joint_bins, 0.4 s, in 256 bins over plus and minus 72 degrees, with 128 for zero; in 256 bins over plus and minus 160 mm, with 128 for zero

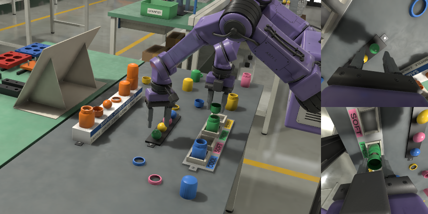R joints 122 9 64 109 -43 -74 17, 367 37 113, 0 0 -100, 100 1 0, 39. L joints 131 13 22 93 -20 -55 -8, 536 178 70, 0 0 -100, 80 59 0, 52. Torso joints 705. Base. Camera 176 1299 682, 27 -86 -42, -94 -34 9

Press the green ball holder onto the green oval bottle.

124 126 125 128 122 132 129 73 128 128 128 128 128 128 128 142 127 128 128 128
